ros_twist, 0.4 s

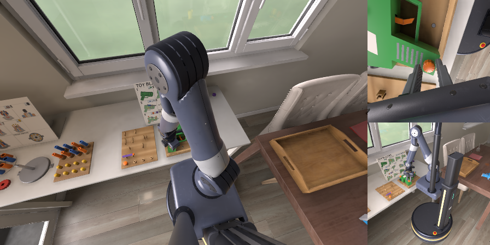R 287 149 825, 1 1 -100, -89 -46 -1, 29. Base. Head -13 58. Camera 8 139 1519, 52 -12 -85, -23 -97 0

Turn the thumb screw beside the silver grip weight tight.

twist: {linear: {x: 0.001, y: 0.000, z: 0.000}, angular: {x: -0.02, y: -0.01, z: 2.24}}
gripper: {position: 0.029}
cmd_vel: {linear: {x: 0.000, y: 0.000}, angular: {z: 0.000}}
head: {pan: 0.00, tilt: 0.00}
